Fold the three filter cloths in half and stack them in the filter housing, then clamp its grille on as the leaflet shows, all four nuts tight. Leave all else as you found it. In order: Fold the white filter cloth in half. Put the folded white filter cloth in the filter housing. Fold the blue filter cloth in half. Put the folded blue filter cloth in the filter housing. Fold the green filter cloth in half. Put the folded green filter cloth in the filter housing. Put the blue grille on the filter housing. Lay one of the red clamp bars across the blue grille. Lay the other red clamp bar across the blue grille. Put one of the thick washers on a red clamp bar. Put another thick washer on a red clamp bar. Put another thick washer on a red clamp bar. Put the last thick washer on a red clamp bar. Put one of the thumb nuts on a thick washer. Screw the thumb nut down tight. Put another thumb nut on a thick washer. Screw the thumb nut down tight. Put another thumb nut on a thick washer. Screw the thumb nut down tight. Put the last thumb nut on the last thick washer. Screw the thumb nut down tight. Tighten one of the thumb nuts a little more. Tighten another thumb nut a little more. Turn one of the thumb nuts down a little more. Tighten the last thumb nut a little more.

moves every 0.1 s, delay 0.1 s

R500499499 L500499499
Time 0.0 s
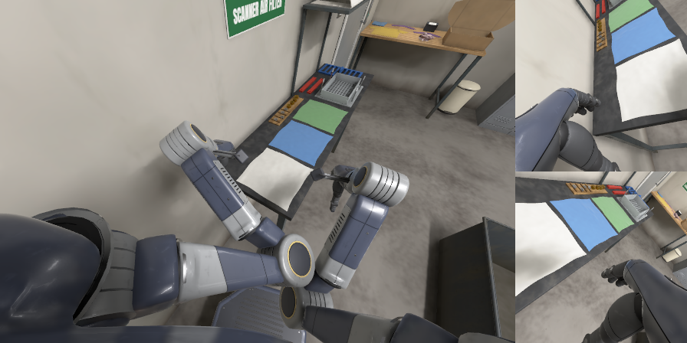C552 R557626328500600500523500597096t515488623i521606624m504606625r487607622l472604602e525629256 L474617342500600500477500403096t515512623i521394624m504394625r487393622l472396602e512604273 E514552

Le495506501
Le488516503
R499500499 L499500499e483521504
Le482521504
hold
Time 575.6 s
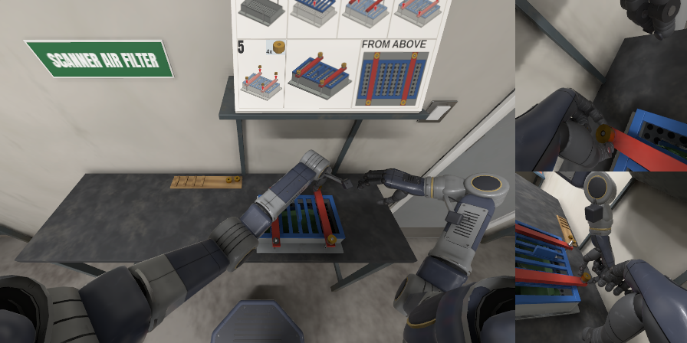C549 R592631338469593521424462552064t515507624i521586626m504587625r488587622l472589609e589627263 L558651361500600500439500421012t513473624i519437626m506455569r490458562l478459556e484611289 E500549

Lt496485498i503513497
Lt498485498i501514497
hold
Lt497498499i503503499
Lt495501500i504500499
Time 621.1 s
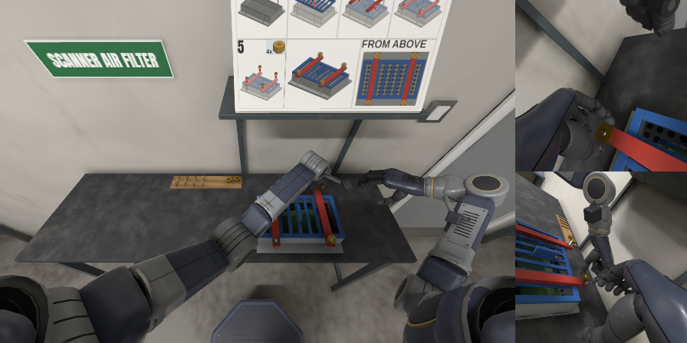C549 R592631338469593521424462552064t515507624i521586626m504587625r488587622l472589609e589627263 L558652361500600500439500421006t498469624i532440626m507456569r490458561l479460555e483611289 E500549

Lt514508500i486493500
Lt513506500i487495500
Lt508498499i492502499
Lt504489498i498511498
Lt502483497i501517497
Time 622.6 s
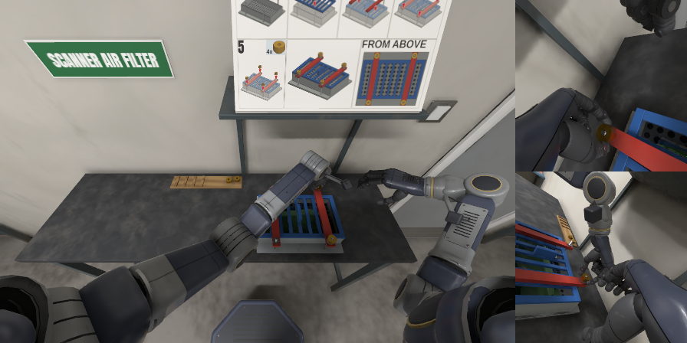C549 R592631338469593521424462552064t515507624i521586626m504587625r488587622l472589609e589627263 L558651361500600500439500420005t505468625i526440626m507456569r490458561l479460555e484611289 E500549

Lt494500499i504501499
Lt494502500i504499500
Lt498504500i500497500
Lt505507500i494494500
Lt512508500i488493500
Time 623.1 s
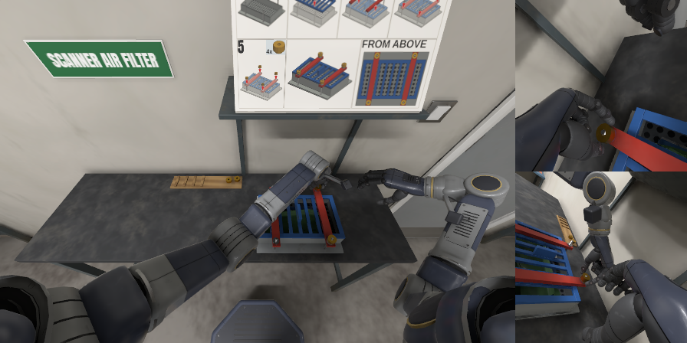C549 R592631338469593521424462552064t515507624i521586626m504587625r488587622l472589609e589627263 L558652361500600500439500421008t499470624i531439626m507456569r490458561l479460555e483611288 E500549

L499498499t515507500i487494500
Lt511502499i491500499
Lt506493498i496508498
Lt502485497i500515497
Lt501484497i501516497
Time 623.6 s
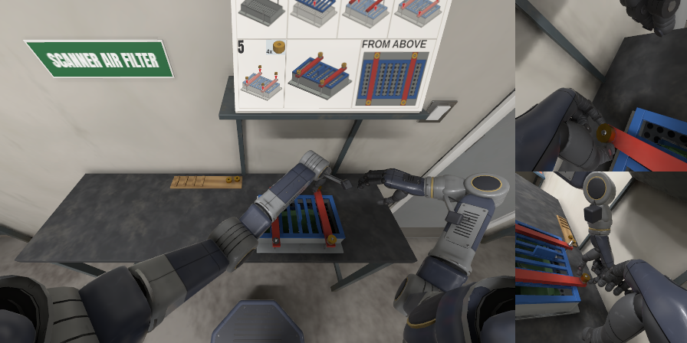C549 R592631338469593521424462552064t515507624i521586626m504587625r488587622l472589609e589627263 L558651361500600500439500421013t515473623i516436625m507456569r490458561l479460555e484611289 E500549

Lt498485497i503515496
Lt497485497
Li504516495
Lt497484496i503516495
Lt497483496i503517495
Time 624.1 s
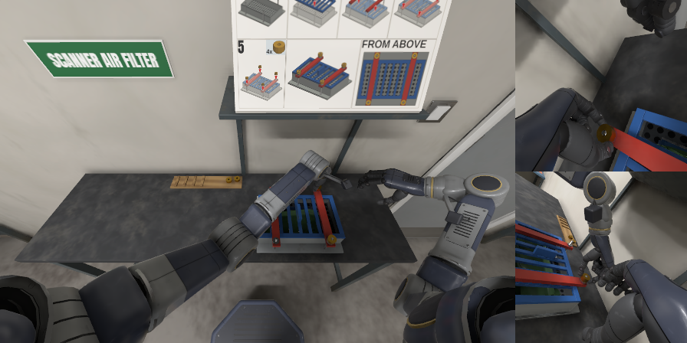C549 R592631338469593521424462552064t515507624i521586626m504587625r488587622l472589609e589627263 L558651361500600500439500421011t513472624i518437626m507456569r490458561l479460555e484611289 E500549

Lt496482497i503517495
Lt496481497i502518495
Li500518494
Lt499481496i498518494
Lt490497498i504503499
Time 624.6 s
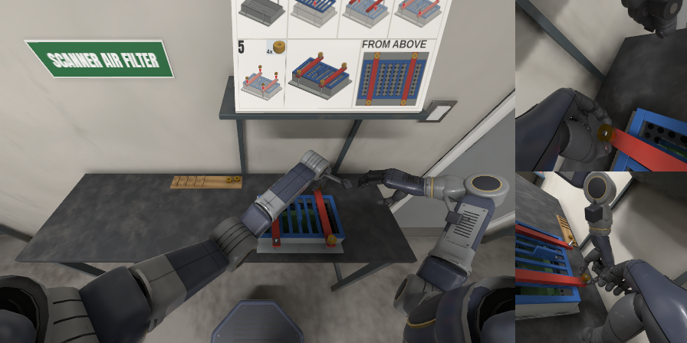C549 R592631338469593521424462552064t515507624i521586626m504587625r488587622l472589609e589627263 L558651361500600500440500420008t509470626i527439627m507456569r490458561l479460555e484611289 E500549

Lt489499498i505501499
Lt492500499i503497500
Lt501505500i497494500
L499498499t510507500i490492500
Lt515507500i486493500
